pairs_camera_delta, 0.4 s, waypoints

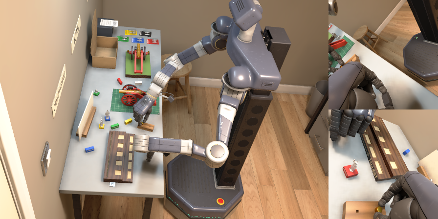R -109 64 1784, -13 73 67, -69 42 -59, 3, tips 15 33 124, 16 59 125, 6 43 74, -10 40 66, -21 39 59. L -63 219 1653, -12 71 69, -34 62 -70, 13, tips 15 -28 124, 15 -67 125, 7 -43 74, -10 -40 66, -21 -39 60. Base. Camera 2138, 12 -72 -69

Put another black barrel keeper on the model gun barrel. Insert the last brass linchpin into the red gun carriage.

R: position x=+0 y=+0 z=+0 grip=-3 thumb thumb_x=+1 thumb_y=+5 thumb_z=-1 index index_x=+1 index_y=-6 index_z=-2 middle middle_x=+0 middle_y=-1 middle_z=+0 ring ring_x=+0 ring_y=+0 ring_z=+0 little little_x=+0 little_y=+0 little_z=+0 | L: position x=-1 y=+0 z=-1 rotation rx=+0.0 ry=-0.7 rz=-0.6 grip=-13 thumb thumb_x=+0 thumb_y=-11 thumb_z=-3 index index_x=+1 index_y=+10 index_z=-3 middle middle_x=+0 middle_y=+0 middle_z=-3 ring ring_x=+0 ring_y=+0 ring_z=-3 little little_x=+1 little_y=+0 little_z=-3 | base forward=+0 left=+0 turn_left=+0.0
